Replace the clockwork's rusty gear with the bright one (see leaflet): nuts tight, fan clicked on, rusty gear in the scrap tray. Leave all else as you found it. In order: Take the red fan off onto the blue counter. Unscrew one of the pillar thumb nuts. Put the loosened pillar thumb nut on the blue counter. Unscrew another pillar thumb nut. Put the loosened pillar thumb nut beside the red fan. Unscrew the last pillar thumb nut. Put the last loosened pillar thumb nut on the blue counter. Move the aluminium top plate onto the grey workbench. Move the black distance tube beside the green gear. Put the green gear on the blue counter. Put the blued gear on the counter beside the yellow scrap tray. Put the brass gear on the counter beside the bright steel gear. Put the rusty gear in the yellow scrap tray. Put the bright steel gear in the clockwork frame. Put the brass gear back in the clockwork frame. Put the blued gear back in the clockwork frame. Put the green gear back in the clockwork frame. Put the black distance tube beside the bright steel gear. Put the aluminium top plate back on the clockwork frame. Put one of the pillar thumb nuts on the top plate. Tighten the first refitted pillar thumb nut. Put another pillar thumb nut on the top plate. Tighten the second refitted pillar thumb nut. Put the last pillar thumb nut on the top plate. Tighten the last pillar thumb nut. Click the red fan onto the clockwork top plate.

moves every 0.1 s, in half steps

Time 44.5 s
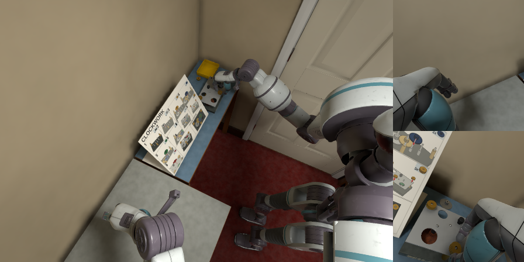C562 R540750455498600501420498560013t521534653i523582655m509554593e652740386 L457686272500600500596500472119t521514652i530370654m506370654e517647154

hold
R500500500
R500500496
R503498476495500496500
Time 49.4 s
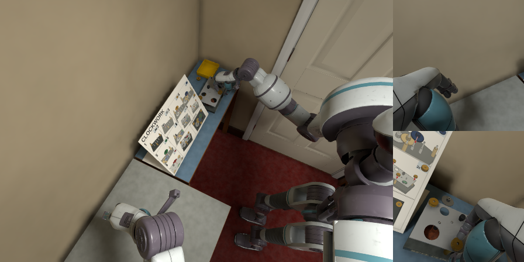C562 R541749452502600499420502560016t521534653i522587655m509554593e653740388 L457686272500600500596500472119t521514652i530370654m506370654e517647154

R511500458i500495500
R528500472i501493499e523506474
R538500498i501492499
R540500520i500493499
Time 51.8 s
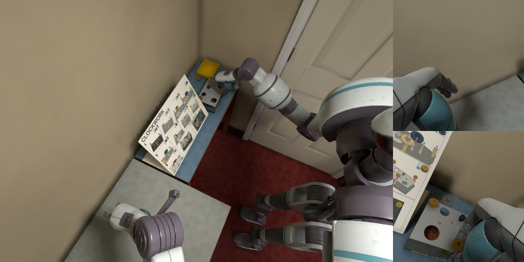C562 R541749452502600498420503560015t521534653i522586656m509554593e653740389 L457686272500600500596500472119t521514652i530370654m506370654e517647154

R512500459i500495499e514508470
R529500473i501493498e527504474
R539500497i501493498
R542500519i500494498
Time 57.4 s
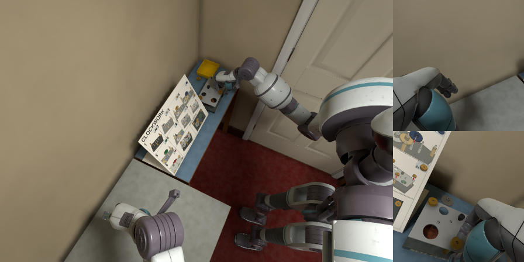C562 R541749453502600498420503560015t521534653i522586655m509554593e654739390 L457686272500600500596500472119t521514652i530370654m506370654e517647154

R493498456i500497500
R512500464i500496500
R529500478i500495499e523504474
R537500501i500496499
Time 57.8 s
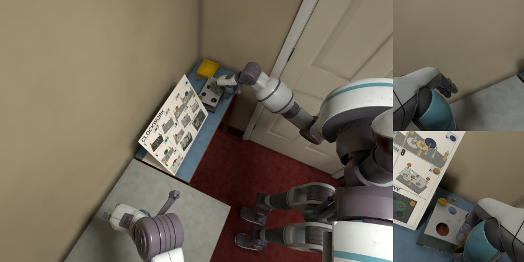C562 R543749446502600499420502560014t521534653i523584655m509554593e656740385 L457686272500600500596500472119t521514652i530370654m506370654e517647154

R536502521
R528504540i499500500
R511502546i499503501
R489502540i498506502
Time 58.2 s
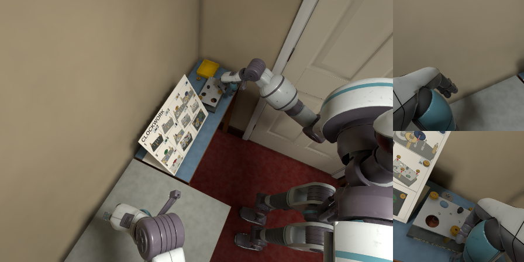C562 R549749453502600499420502560012t521534653i523579654m509554593e659739386 L458686272500600500596500472119t521514652i530370654m506370654e517647154

R473502526i498506501
R467500502i499503500
R468498483
R475498486505500504500
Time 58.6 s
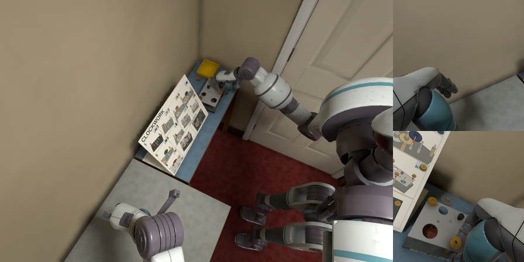C562 R541749454502600499420502560015t521534653i522585655m509554593e654739389 L457686272500600500596500472119t521514652i530370654m506370654e517647154

R483498502506500508500
R491502509506500506500i500498500
R497506506
hold
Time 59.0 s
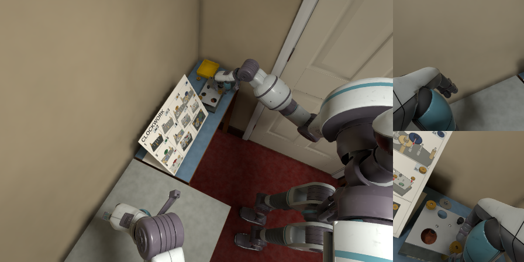C562 R540749455498600502420498560014t521534653i523583655m509554593e653740388 L457686272500600500596500472119t521514652i530370654m506370654e517647154

Ri500499500
hold
hold
hold
Rt500502500i500497500
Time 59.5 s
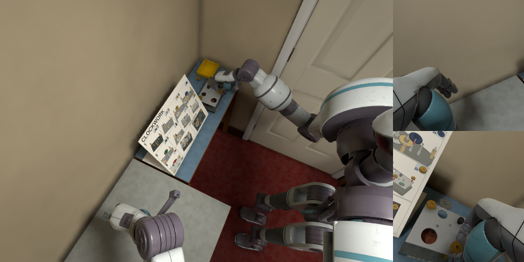C562 R540749455498600502420498560013t521534653i523582655m509554593e654740388 L457686272500600500596500472119t521514652i530370654m506370654e517647154

Rt500505500i501494500
Ri501494500
Rt500505500i501494500
Rt500502499i500497499
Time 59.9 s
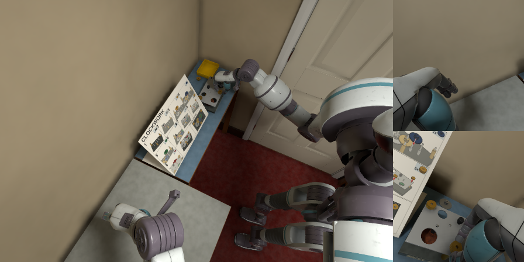C562 R540749455498600502420498560008t521537654i524577656m509554593e654740388 L457686272500600500596500472119t521514652i530370654m506370654e517647154

Rt501506498i501493497m500500497
Rt502511497i502489496m500499496
Rt502512497i502489497m500499496
Rt501512497m500500496
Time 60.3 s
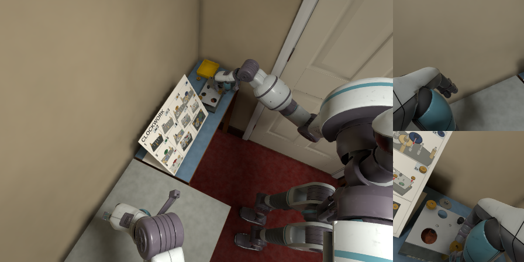C562 R540749455498600502420498560006t521538653i524576655m509553589e654740388 L457686272500600500596500472119t521514652i530370654m506370654e517647154

Rm500500496
Rm500500496
Rm500500496
hold
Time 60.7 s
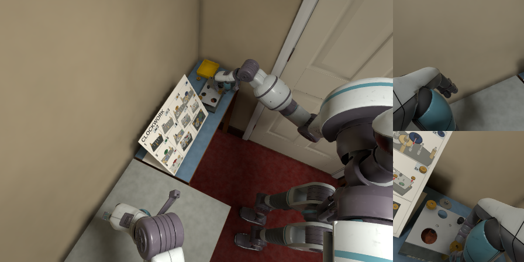C562 R540749455498600502420498560006t521538653i524576655m509554584e654740388 L457686272500600500596500472119t521514652i530370654m506370654e517647154

Rm500500496
R500496500
R500494500
R500494500t502511497m500501498
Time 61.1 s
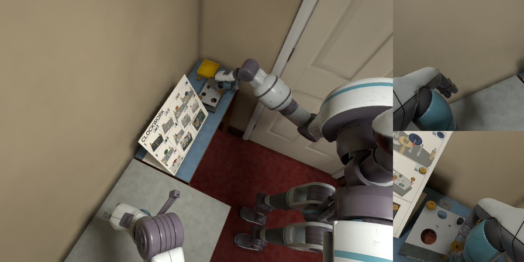C562 R540749455498600502420498560006t521538653i524576655m509554580e653740388 L457686272500600500596500472119t521514652i530370654m506370654e517647154

hold
hold
hold
R500480500
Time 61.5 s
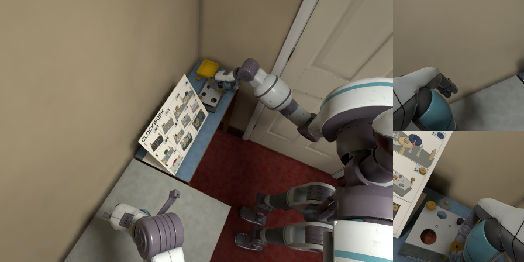C562 R540748455498600502420498560007t521538653i524576655m509555579e653739388 L457686272500600500596500472119t521514652i530370654m506370654e517647154

R504460503
R513450520500498500500
R527452538500496500500
R540468558498494501500
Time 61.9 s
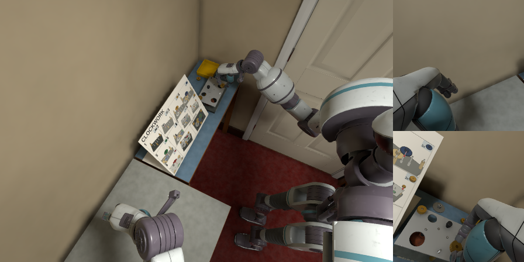C562 R543739459498600502419497559007t522538653i524576655m509555579e654737394 L457686272500600500596500472119t521514652i530370654m506370654e517647154

R554492576498492501500
R558526580500492500500
R555550577500494500500e530490502
R545574564500496500500
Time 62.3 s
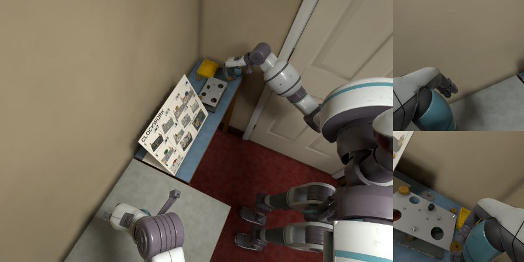C562 R556745477498600501416498554007t522538653i524576655m509555579e661733398 L457686272500600500596500472119t521514652i530370654m506370654e517647154

R534588547501496502500
R522596529
R513594516
R504570507
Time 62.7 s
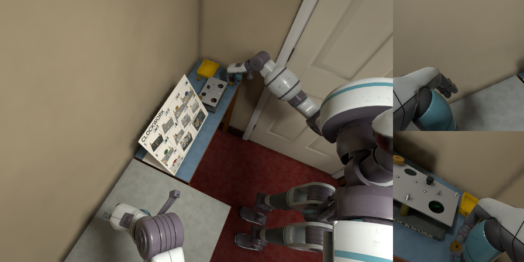C562 R560763482498600501415497553007t522538653i524576655m509555579e664734394 L457686272500600500596500472119t521514652i530370654m506370654e517647154

R500542500
R499518498
hold
hold
hold
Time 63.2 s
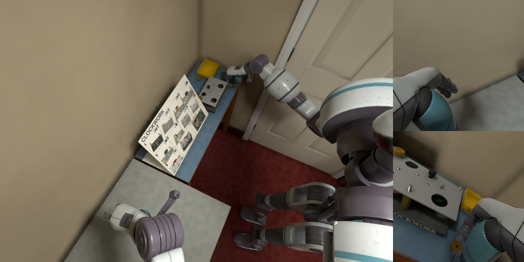C562 R560768483497600502415497553006t522539653i524577655m509555579e664735392 L457686272500600500596500472119t521514652i530370654m506370654e517647154

Rt501508498i501491497m500501500
R499504498t500503499i500497499
Rt500499500i500501500m500499500
Rm500499500
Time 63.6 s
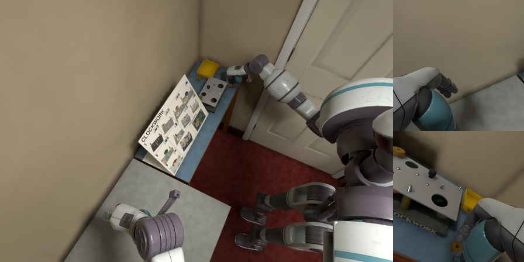C562 R560768483497600502415497553008t521538653i524578655m509555579e664735392 L457686272500600500596500472119t521514652i530370654m506370654e517647154

Rt500499500i500501500
Rt500498500
Rt501496500i500503500
hold
R500500500t501496500i500503500
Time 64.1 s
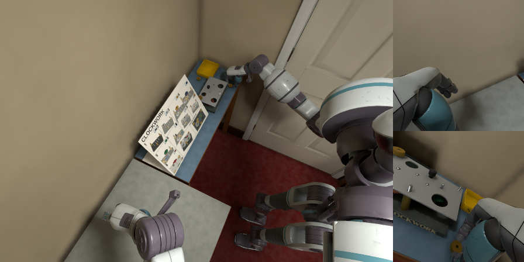C562 R560768483497600502415497553010t522536652i524580655m509554579e664735392 L457686272500600500596500472119t521514652i530370654m506370654e517647154

R499480498t500496501
R496454497e498494513
R490422494498498501500t499501500i499501500m500500506e493490524
R482406487496498500500t500502500m500499508e488486533
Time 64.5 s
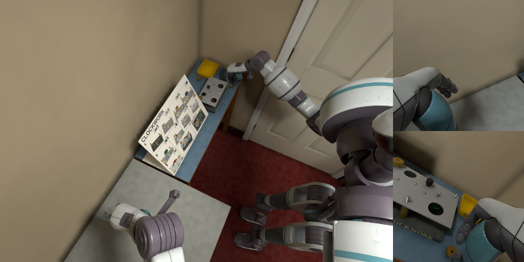C562 R559759482497600501415497553015t522533653i523582655m509554580e663734395 L457686272500600500596500472119t521514652i530370654m506370654e517647154

R467402477495496503500m500499509e480486538
R453412466491494505500m500500503
R436434452487492505500m500500503
R423452446486492508500m500500503
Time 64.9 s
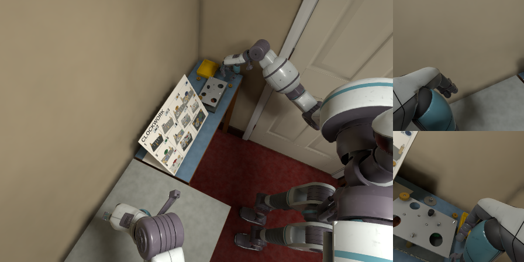C562 R551742476495600497413497550013t522534653i523582655m509553588e658731402 L457686272500600500596500472119t521514652i530370654m506370654e517647154

R416476440484490508500
R414494437484490508500m499501503
R414508437483490507500e439516492
R414518437483490507500
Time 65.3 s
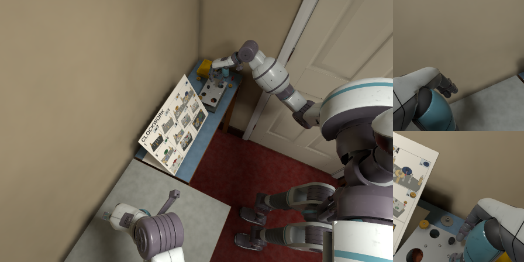C562 R533737463490598486410497544013t522534653i523582655m509554592e646733403 L457686272500600500596500472119t521514652i530370654m506370654e517647154

R415526439484490508500
R421532440486490508500
R435530451488492507500
R453522466491496505500
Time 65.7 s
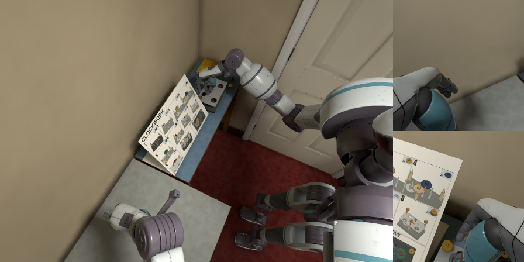C562 R515743449487596474407498537013t522534653i523582655m508554592e634736400 L457686272500600500596500472119t521514652i530370654m506370654e517647154

R474514482
hold
hold
hold
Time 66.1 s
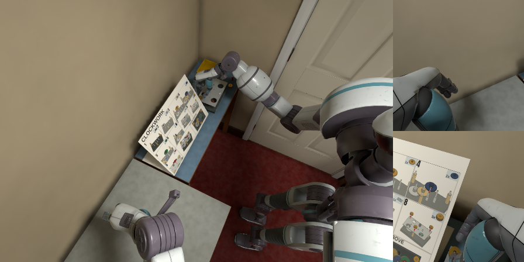C562 R511745446486595471407498537013t522534653i523582655m508554592e632737399 L457686272500600500596500472119t521514652i530370654m506370654e517647154

hold
hold
R502510499
R502522499
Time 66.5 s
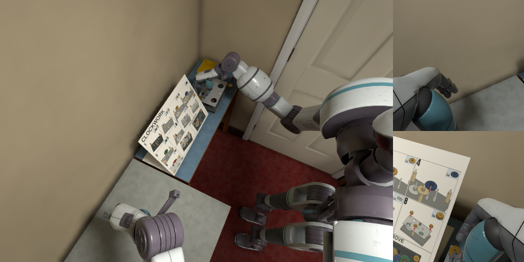C562 R511747446486595471407498537013t522534653i523582655m508554592e633737398 L457686272500600500596500472119t521514652i530370654m506370654e517647154

R502524499
R500516500
hold
hold
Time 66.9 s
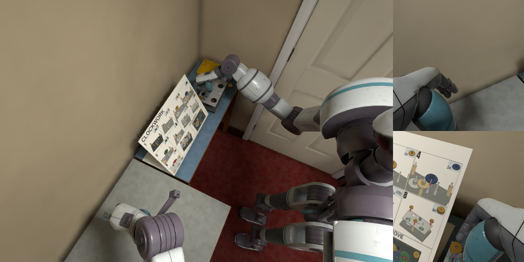C562 R511750446486595471407497537013t522534653i523582655m508554592e633738397 L457686272500600500596500472119t521514652i530370654m506370654e517647154

hold
R500502500
R500504500500504500500
R502504499500528500500e498522458
R503502496500554500500
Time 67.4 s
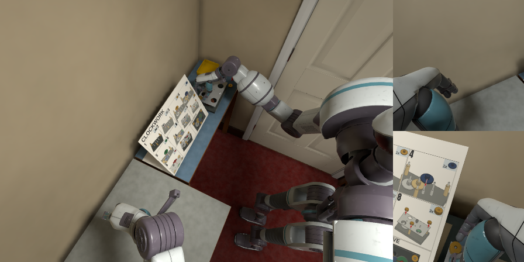C562 R511750446482594473413498549013t521535653i523582655m508554592e633740394 L457686272500600500596500472119t521514652i530370654m506370654e517647154

R503500494500568500500
R503500494503566501500e475536402
R502500495503544501500
R499500498
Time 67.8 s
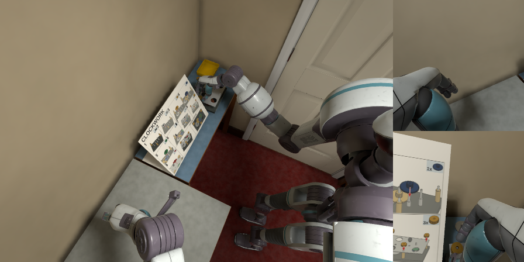C562 R511750445472594481437497578013t522534653i523582655m508554592e629747376 L457686271500600500596500472119t521514652i530370654m506370654e517647154

hold
hold
hold
Rt499500500
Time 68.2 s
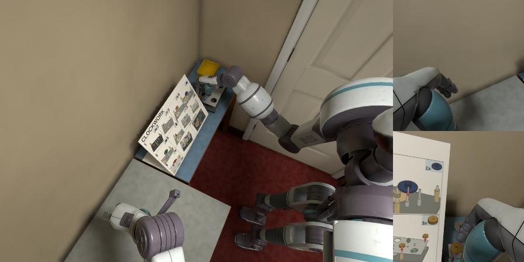C562 R511750445473594482437497578013t522534653i523582655m508554592e629747376 L457686272500600500596500472119t521514652i530370654m506370654e517647154

hold
hold
Rt500501500i500498500
Rt500504500i500495500
Ri501495500
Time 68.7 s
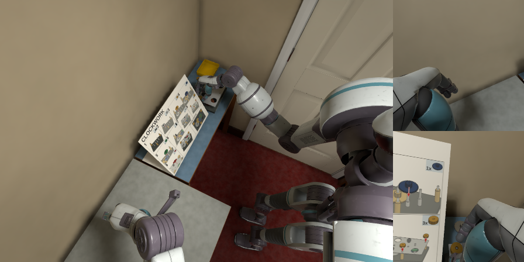C562 R511750445473594482437497578012t521535653i523581655m508554592e629747376 L457686272500600500596500472119t521514652i530370654m506370654e517647154

Rt500499500i501495500
Ri501495500
Ri500495500
Rt501511498i501491497m500500499
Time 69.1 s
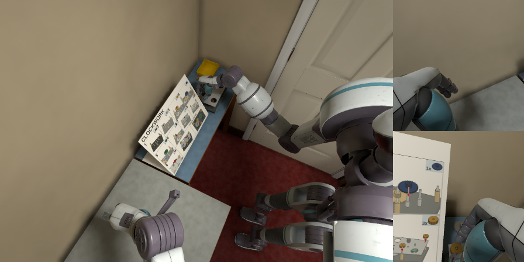C562 R511750445473594482437497578010t521534653i524576655m508554592e629747376 L457686272500600500596500472119t521514652i530370654m506370654e517647154

Rt502522494i503481492m500500496
Rt503530490i505473488
Ri505474489m501500496
Ri505473489m501500496
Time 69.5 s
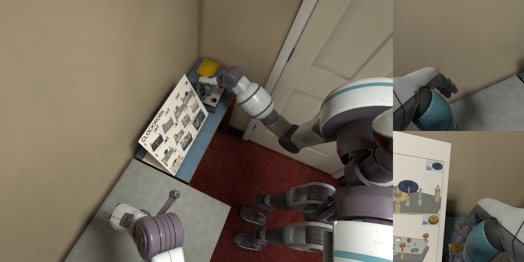C562 R511750445473594482437497578006t521538653i525574654m509554588e629747376 L457686272500600500596500472119t521514652i530370654m506370654e517647154

Rm500500496
Rm500500496
hold
Rm500500496
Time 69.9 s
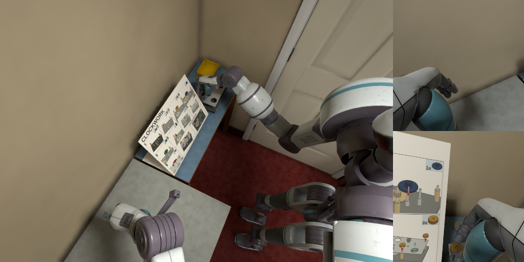C562 R511750445473594482438497578006t521538653i526574655m509554583e629747376 L457686272500600500596500472119t521514652i530370654m506370654e517647154

R498500501500482500500
R496500502500452500500
R495502503500424500500t505527491m500501498
R494502506498406501500e511442628
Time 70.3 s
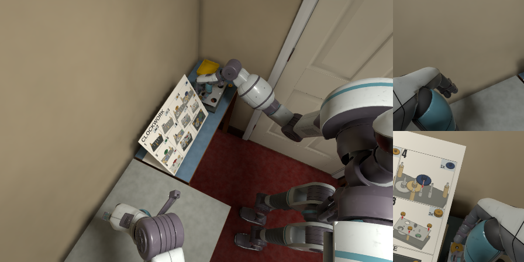C562 R511750445480595475417497555005t520539652i526575655m509555580e633742389 L457686272500600500596500472119t521514652i530370654m506370654e517647154

R493500504498404501500e486440618
R494500501496412502500e469444598
R496498500496436502500
R498498501496470502500t506526491
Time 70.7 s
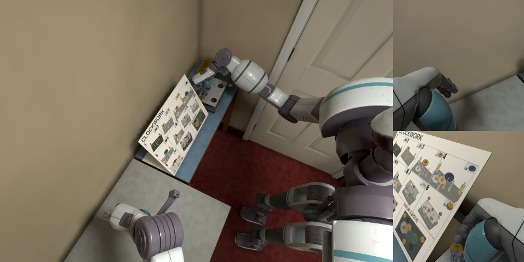C562 R510750445498595468400497497006t521539652i526575655m509555579e629730410 L457686272500600500596500472119t521514652i530370654m506370654e517647154

R501498502498492501500
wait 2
R502500499
hold
Rt503514496i501486495
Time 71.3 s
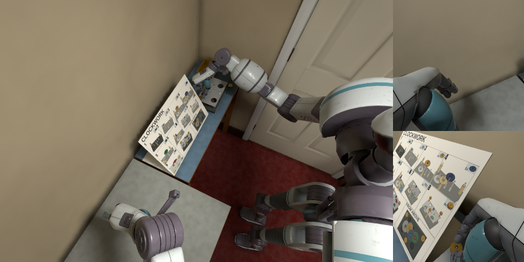C562 R510750446499595467400497494006t521539652i526575655m509555579e628730411 L457686272500600500596500472119t521514652i530370654m506370654e517647154

Rt500499500i500499500
Ri500501500
Rt500499500
R500500500t500499500
Ri500500499
Rt500497500i500502500
Ri500502500
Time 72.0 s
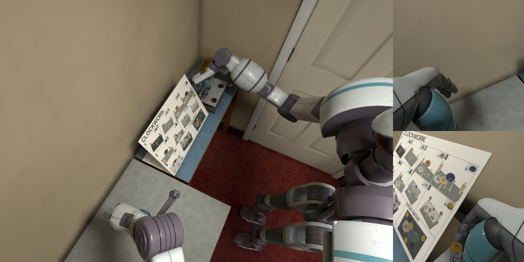C562 R510750445499595467400497494012t521535653i526579655m509555579e628730411 L457686272500600500596500472119t521514652i530370654m506370654e517647154

hold
Rt501500500i499502500m500499505
R502500499500512500500i498502500m500498509
R502500499500536500500i497501500m500498509
R505502497500552500500m500500508
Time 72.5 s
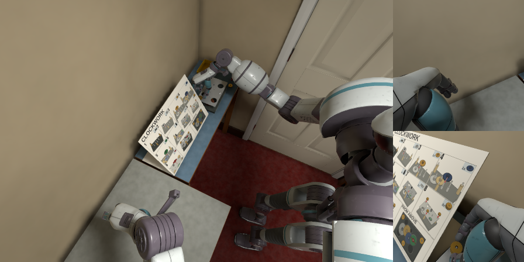C562 R510750445496594467400497505012t522535653i524582655m509553587e630732408 L457686272500600500596500472119t521514652i530370654m506370654e517647154

R506500499502558499500t500500501i499500500e526538434
R504500498502546499500
R502500499500524500500m500501501
hold
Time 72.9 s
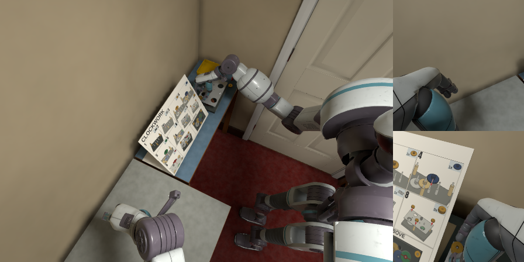C562 R511750445486594470406497535013t522534653i523582655m509554592e634738398 L457686272500600500596500472119t521514652i530370654m506370654e517647154

Rm500500501
hold
R500500500
hold
hold
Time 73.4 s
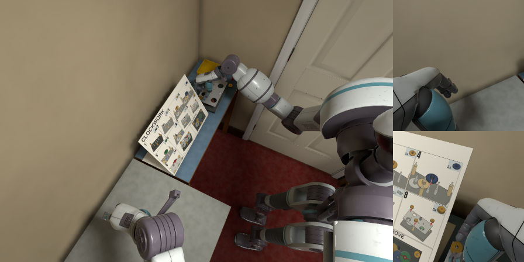C562 R511750445486594470407498536013t522535654i523582655m509554593e634738398 L457686272500600500596500472119t521514652i530370654m506370654e517647154

hold
R511498478500500496500
R521494459497500490500t499499500
R530496463
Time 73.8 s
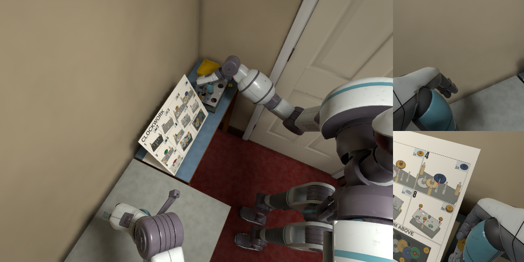C562 R513749440490595469407501536016t521534654i523587656m509554593e636738397 L457686272500600500596500472119t521514652i530370654m506370654e517647154

R535498481498500496500i500495499
R538500507i500493499
R531498529i500494499
R515500546i499497499
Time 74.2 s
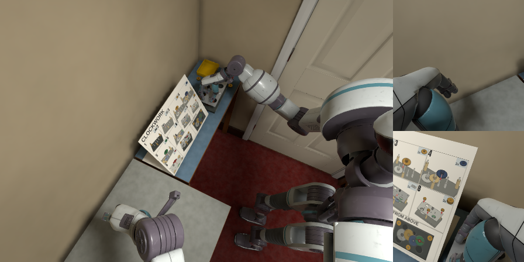C562 R520749442490595469407502536012t521534654i524578654m509554593e641738396 L457686271500600500596500472119t521514652i530370654m506370654e517647154

R497500549i498502500
R479502536i499504500
R467500515
R468500490i499503500
